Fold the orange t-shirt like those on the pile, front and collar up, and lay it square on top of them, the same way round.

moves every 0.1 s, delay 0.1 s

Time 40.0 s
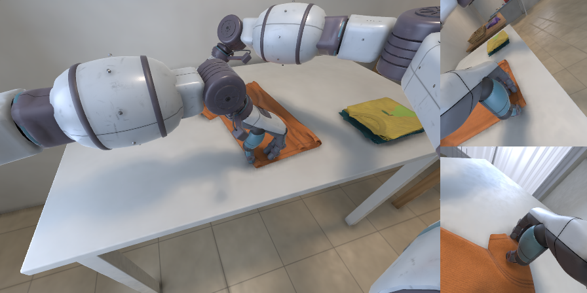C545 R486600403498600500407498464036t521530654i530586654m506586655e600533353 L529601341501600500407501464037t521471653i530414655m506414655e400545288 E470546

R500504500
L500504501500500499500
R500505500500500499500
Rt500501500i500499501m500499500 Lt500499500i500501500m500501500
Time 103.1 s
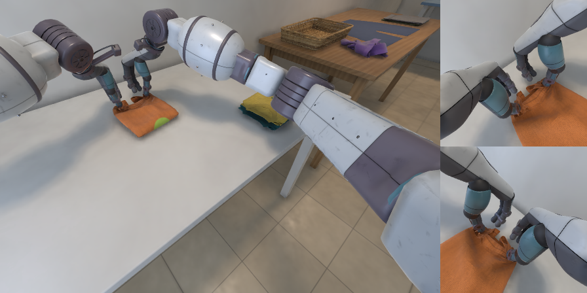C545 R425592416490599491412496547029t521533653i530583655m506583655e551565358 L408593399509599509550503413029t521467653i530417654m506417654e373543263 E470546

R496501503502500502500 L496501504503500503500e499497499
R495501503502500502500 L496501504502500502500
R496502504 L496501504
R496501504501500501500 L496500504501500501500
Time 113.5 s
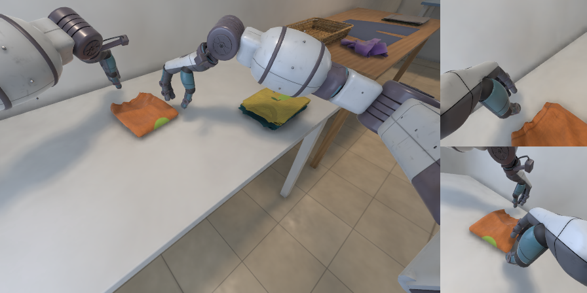C545 R465586390476597494417483553042t521527653i530589655m506590655e605568347 L404584416497598522548520415030t521467653i530417654m506417654e381538272 E470546

L507498479500498499500m500499500
L510497475500498499500i500498500m500498500e487497486
L512498472500497498500t500501500e487496486
L514498471500497498500t500501500e487497485
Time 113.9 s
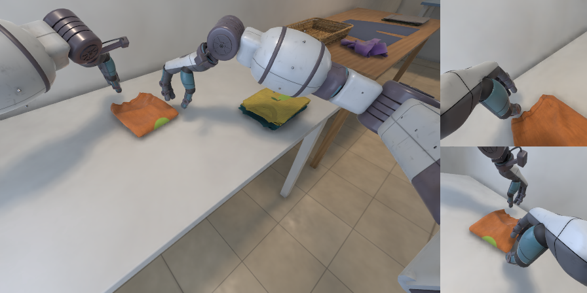C545 R465586390476597494417483553042t521527653i530589655m506590655e605568347 L407583409498597522551520416033t521469653i530416654m506415654e376539267 E470546

L514500470e488500486
L515500471500498498500t500502500i500499500m500499500e489500487
R499500499 L517500472500497498500
R498500498 L518500473499497498500i500499500m500499500
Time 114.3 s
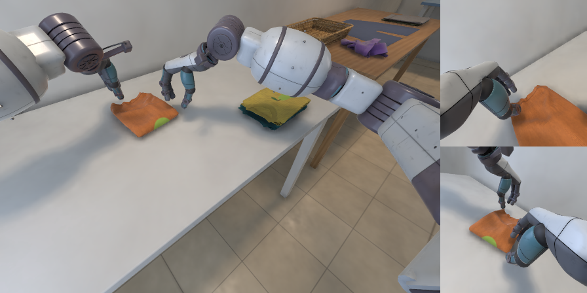C545 R465586390476597494417483553042t521527653i530589655m506590655e605567347 L414582395500597524555520419036t521470653i530414654m505414654e371538260 E470546

R496500498 L520501474499498498500t500501500i500499500m500499500
R494502498 L520502474t500502500i500498500m500498500e495500493
R493502497500501500500 L520504474500498499500e496500494
R493502496 L520505475500498498500e497501495
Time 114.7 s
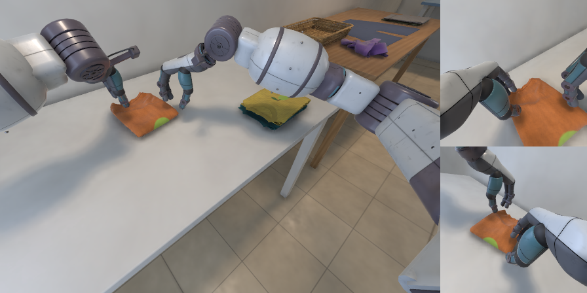C545 R463586389476597494417483553042t521527653i530589655m506590655e604568347 L422583384501597524557519420039t521472653i530412654m505412654e368539256 E470546

R493502496 L522507475e498504497
R493502496 L522508476499498499500t500502500i500499500m500499500e499504499
R492502497 L522509478499498499500e500505500
R492501497 L520507480500499498500e501505500
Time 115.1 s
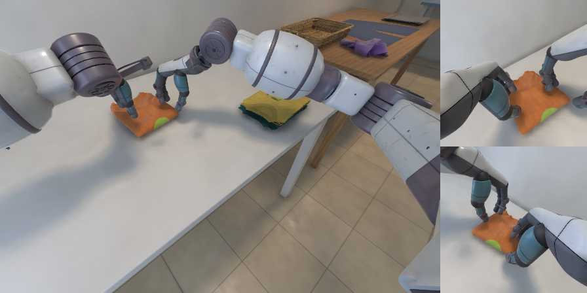C545 R460587388476597494417483554042t521527653i530589655m506590655e602569348 L431585374502597524560518422042t521473653i530411654m505411655e367540254 E470546

R493501496 L517507484500499499500e501504501
R494501496 L513506487i500499500m500499500
R496501498500500501500 L510504492499499499500
R497501499 L506503495
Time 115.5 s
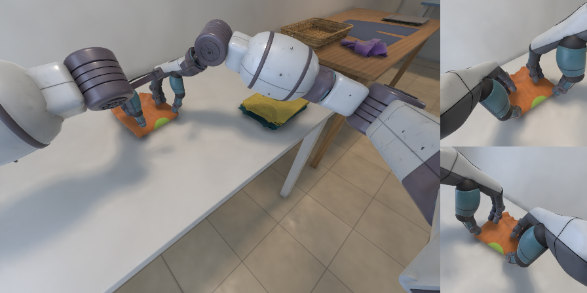C545 R457588386476597494417483554042t521527653i530589655m506590655e599570348 L438588367503597525561518423043t521474653i530410654m505410655e367542255 E470546

L503501498
hold
hold
hold
R500502500 L501502501
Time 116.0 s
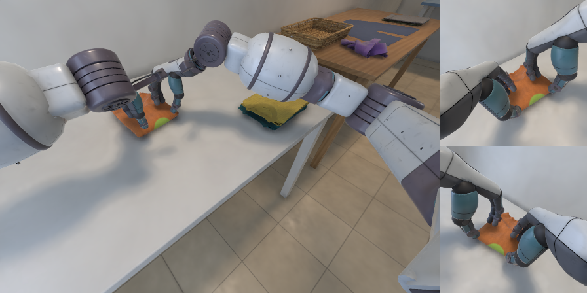C545 R456588386476597494417482554042t521527653i530589655m506590655e599570348 L439589367504597524562517423044t521474653i530410654m505410655e367543255 E470546

R500504501 L501504501501500501500
R501507501501500501500 L501506502502500502500
R501508501502500502500 L502508502502500502500
R501510501502500502500 L502510502502500502500
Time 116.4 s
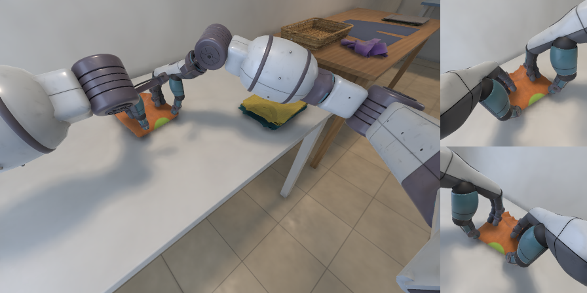C545 R457590386475597495418481554042t521527653i530589655m506590655e600571348 L439590367502597526562519424044t521474653i530410654m505410655e368544255 E470546

R501510501502500502500 L502511501502501502500
R500511501 L501511501e501503501
R500510500 L500511500501500501500
R500510500 L500510500
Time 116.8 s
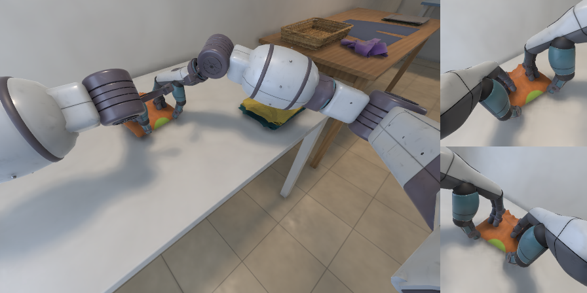C545 R456594387473596497418478553042t521527653i530589655m506590655e601573346 L440595368500596528561522424044t521474653i530410654m505410655e368546256 E470546

R500510500 L500510500
R500508500 L500507500
R500505500 L500505500
L500502500
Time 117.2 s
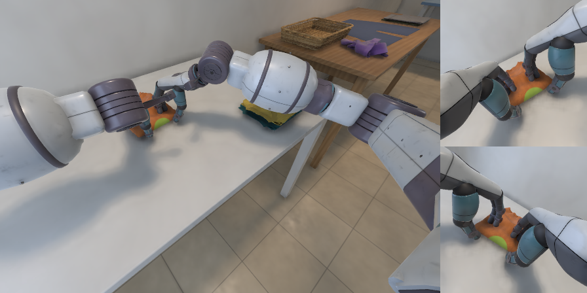C545 R457598387473596497418478553042t521527653i530589655m506590655e602575346 L440598368500596528561523424044t521474653i530410654m505410655e369548256 E470546

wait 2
R500501500
R500502500 L499501500
R499503500 L499503501
R499503500 L500504501
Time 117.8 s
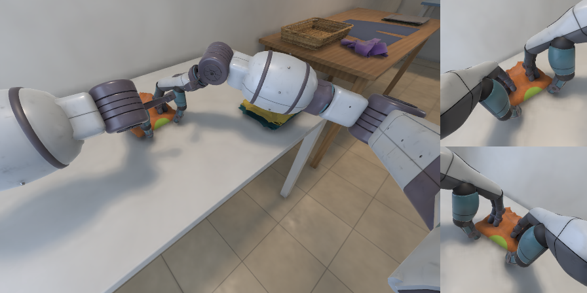C545 R457598387473596497418478553042t521527653i530589655m506590655e602575346 L440599368500596528561523424044t521474653i530410654m505410655e369549256 E470546

R499503500 L500503501
R499503500 L500503501
R499504500 L500504501t501500500m501500500
Rt500499500
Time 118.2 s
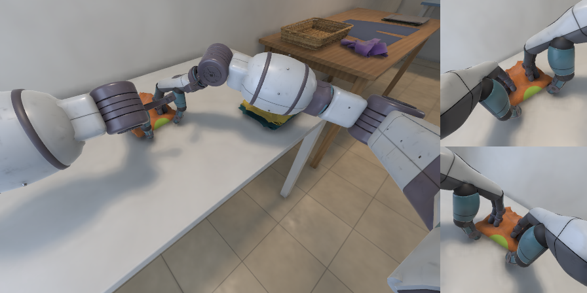C545 R456599387473596497418478553042t521527653i530589655m506590655e601576346 L440600368500596528561523424043t521474653i530410654m505410654e369549256 E470546

Lt501501500
Rm500501499
Lt502502500
R499505501 Lt502502501
hold
R499504500m500500501 Lm499499500
Rt501498501 L500504502
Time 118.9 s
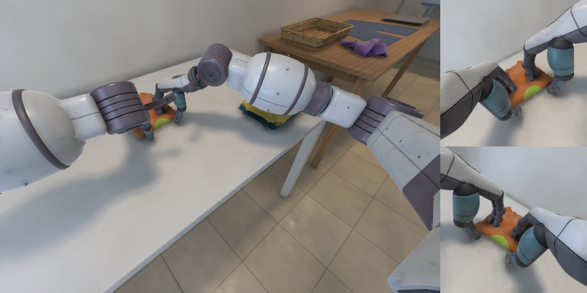C545 R456599387473596497418479553043t521527653i530589655m506590654e601576346 L440600368500596528561522424043t521473653i530410654m506410654e369549257 E470546

Ri499501500
Ri499501499m501500500
Lt502502500
hold
Lt503503500
hold
Rt501499500m499500500 Lt502501500m501501500
Rt501501500i500501501 Lt501500500
R499504501t501505499i500499500m500499500 Lt501494500i500504500m500502500
Rt501509499i500496500m500498500 L499504502t501488498i500508499m500503499
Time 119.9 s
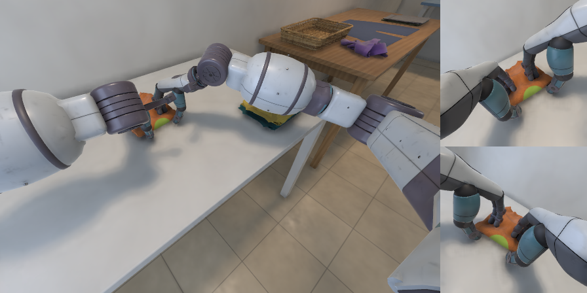C545 R456599387473596497418479553043t521527653i529591654m506590654e601576346 L440600368500596528561522424043t521474653i530410654m506410654e369549257 E470546

R499504501t501511498i500494499m500496499 L499504502t501485497i500509498m500505499
Rt501511498i500493499m500496499 Lt500491499i500506499
R500502500t499493501i501500500m500500501 L500502500t500501501i500500501
R500502500t499490502i501503501 L500503500t499505502m500502501
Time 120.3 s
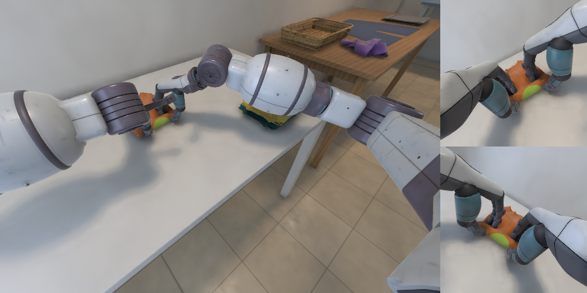C545 R456600387473596497418478553026t522539651i529584654m506587654e601576346 L439600369499596528561523424024t522460651i530419653m506414653e369550256 E470546

R499503500 L500503501m500502501
Rt499493501 L500503501
Rt500493501 L500504501m500503500
Rt500492501 Lt500502501
R500505500t500495501m500499500 Lm500502500
Ri500499500 L500505501t500503500
Rm500498500 Lt500505500i500498500m499500500
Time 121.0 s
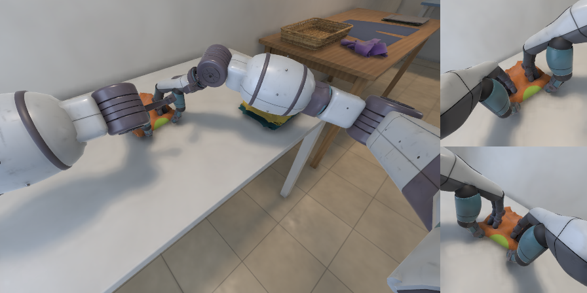C545 R456599387473596497418478553034t521532652i530587654m506587655e601576346 L439600369499596528561523424028t522464653i530417654m506415654e369550257 E470546

R499505501t500494501i499498500 Lt500506500i500497500m500499500
Rt500495501i500499500 Lt500504501i500499500m500501500
Rt500498501 L500504501t500504501
R500504500t500503500i500498500m500498500 Lt500503501m500500501
Rt500508499i500494499m500496499 L500505501t500498500i500502500m500501500
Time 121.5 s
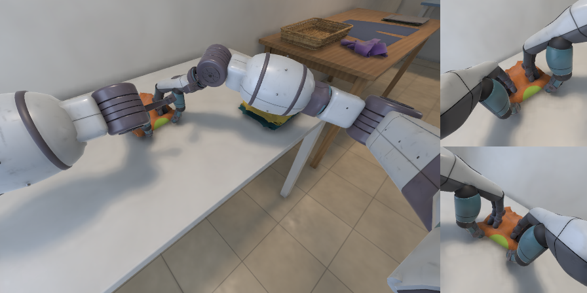C545 R455599387473596497418478553033t522532653i530586654m506586655e601576346 L439600369499596528561523424030t522465652i530416654m506415654e369550257 E470546

R499505501t500509498i500493498m500495498 Lt500494499i500505499m500503499
R499504501t500507499 Lt501490498i500507499m500504499
Rt500502500i500498500m500497500 L499504501m500504499
R500503500i500500501 Lt500496500
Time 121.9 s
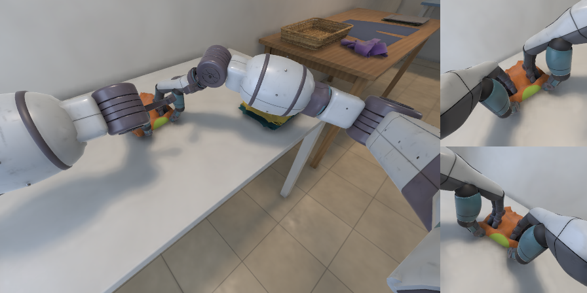C545 R455600387473596497418478553020t522541651i530579653m506583653e601576346 L439601369499596528561523424022t522460651i530420654m506416654e369550257 E470546

Rt500498501 L500504500t499501501i500501500m500503500
R499504500 Lt499503501i500499500
Rt500498500 Lt499503501m500502501
Rt500498500i500501500 L500505501t499503501
Lt500503501i500499501
R499505500t500497501
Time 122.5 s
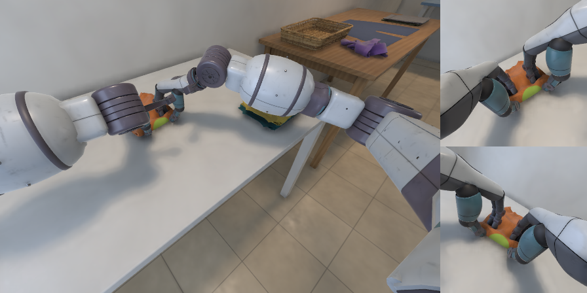C545 R455600387472596498418478553021t522539652i530579654m506582654e601576346 L439601369499596529561523424021t522461652i530421654m506417654e369550257 E470546

Ri500502501m500500501 Lt500504501i500498501m500499501
R499505501 Li500499500m500502500
Rt500502500i500498500m500499500 L500505501t499505500
Rt500507498i500494498m500497499 Lt499505500m500503500
Rt500509498i500494498m500496499 Lt499502501m500501501
Rt501511497i500493498m500495499
L500505500t500492498i500505499m500502499
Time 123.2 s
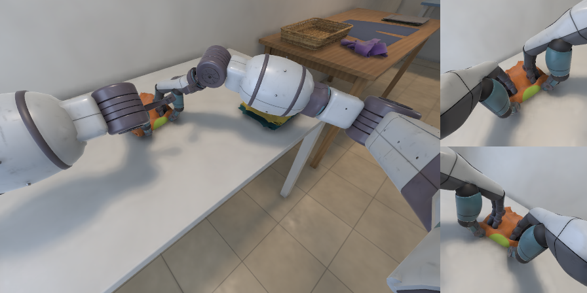C545 R455600388472596498418478553015t522544651i530577653m506581653e600577346 L439600370499596529561523424024t522463653i530420654m506418654e369550257 E470546

Lt501484495i500511497m500506498
Rt500504499i500496499m500496499 Lt501483495i500512497m500507498
Rt500505499i499495499 L500504501t501486495i500510497m500507498
Rt500506498i499495499m500496499 Lt501488496i500510497m500507498
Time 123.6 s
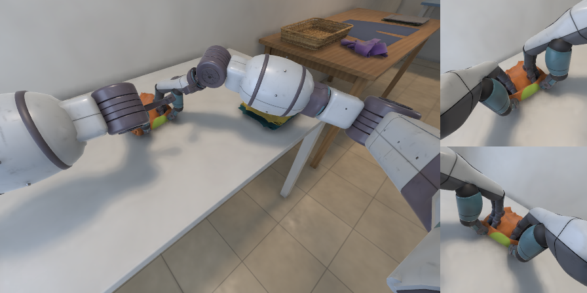C545 R455600388472596498418478553008t523548650i530574653m506579653e600577346 L439600370499596529561523424009t523452650i530426653m506420653e369550257 E470546

R499505501t501510497i500492498m500495499 Lt501488496
Rt501511496i500491497m500494499 L500505500t501487495i499511496m500506498
Rt501515495i500489497m500493499 L499505501t501484495i499513496m500507499
Rt502516494i499488496m500493498 Lt502483493i499514495m500507498
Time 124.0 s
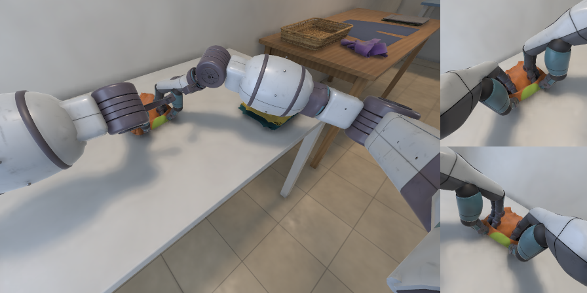C545 R455600388472596498418477553006t523549650i530573653m506578653e600577346 L439600370499596529561523424006t523451650i530427653m506423653e369550257 E470546

R499505501t502518493i500486495m500492498 Lt502481492i500516494m501508498
R499505501t502520491i500484494m500491497 Lt502480492i500517494m501509498
Rt502522491i500483494 Lt502479491i500518493m501509497
Rt502523490i499483493m500491497 L500505501t502477490i499519493m500509497
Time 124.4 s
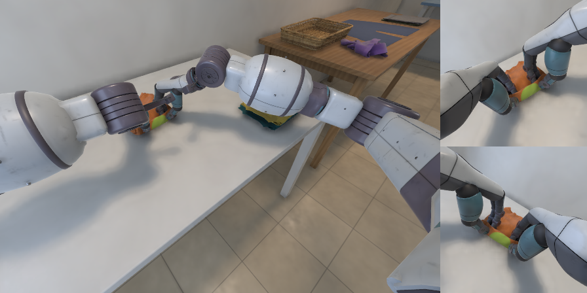C545 R454600388472596498418477553004t523550650i530573653m506575653e600577346 L438600370499596529561523424004t523450650i530427653m506425653e369550257 E470546

R500505501t502524489i499482493m500490497 Lt502476490m500510497
R499505501t503525489i499481493 Li499520492
Lt503475489
R499505501 L499506501i500521492m500510496
Rt503526488i499480492m501490496
L499505501t503474489
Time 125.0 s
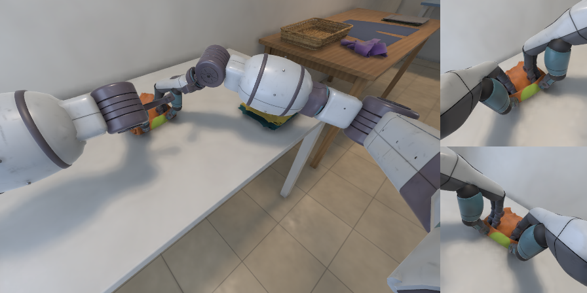C545 R454600388472596498418478553003t523550651i530573654m506574653e599577346 L438600370499596529561523424003t522450651i529427654m506426653e369550257 E470546

hold
Lm501510496
R499505501 Li501522491
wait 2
R500505501 Lt502473488
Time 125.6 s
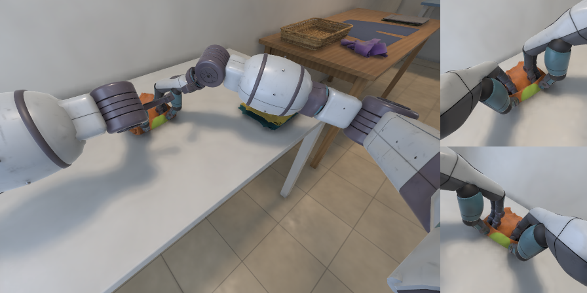C545 R454600388472596498418478553003t523550651i530573654m506574653e599577346 L438600370499596529561523424003t523450651i531427654m506426653e369550257 E470546

hold
L500505500
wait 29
R499504501
R499503501 L499503501
R499501501 L499501501499500499500
R499499501 L499499501
R499496502499500499500 L499496501499500499500
